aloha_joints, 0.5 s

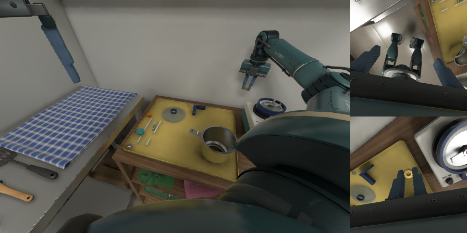R joints 60 83 -44 62 -101 103 -136, 364 -671 991, 0 0 -100, -93 -37 -1, 17. L joints 141 18 -100 91 138 -97 71, 351 33 1225, 0 0 -100, 0 -100 0, 110. Torso joints 375. Base. Head -35 42. Camera 98 -48 1310, 61 -43 -67, -57 -82 0
[2.463, 0.323, -1.749, 1.584, 2.413, -1.693, 1.238, 1.00, 1.055, 1.446, -0.770, 1.075, -1.761, 1.789, -2.365, 0.15, 0.375, 0.000, 0.000, 0.000, -0.609, 0.733]

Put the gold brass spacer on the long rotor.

[2.464, 0.320, -1.748, 1.583, 2.414, -1.693, 1.240, 1.00, 1.061, 1.450, -0.766, 1.074, -1.763, 1.801, -2.370, 0.08, 0.375, 0.000, 0.000, -0.024, -0.609, 0.733]
